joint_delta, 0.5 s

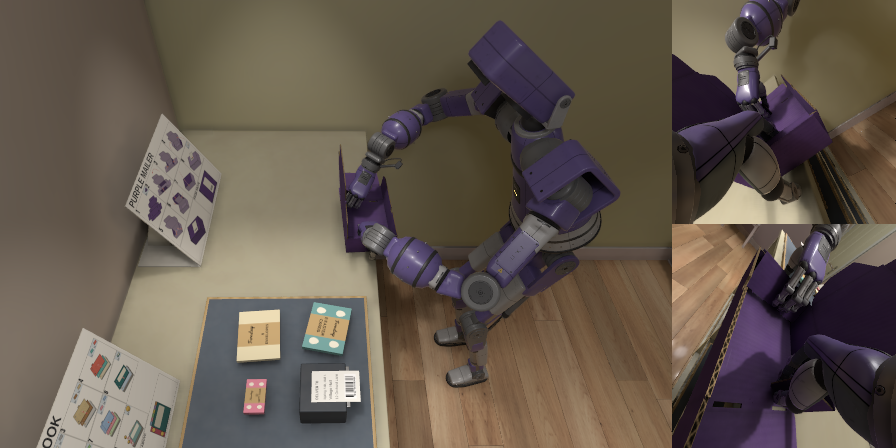R joints 50 53 -46 109 53 -49 -25, 487 -189 858, 28 -16 -95, 48 88 -1, 1, tips 15 34 124, 21 49 123, 4 51 125, -12 51 121. L joints 63 28 -51 89 80 -68 -55, 469 13 869, 5 -11 -99, 5 99 -11, 62, tips 15 -12 124, 20 -89 125, 4 -89 125, -12 -87 122. Torso joints 467. Base. Camera 717 965 2048, -10 -67 -74, -99 13 1

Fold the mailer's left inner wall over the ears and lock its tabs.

R495497493479501510485511t501496500i503511503m500505500r500505500 L507488487506455518508494t500494500i501500500m500500500r499500500 T499 B500500500
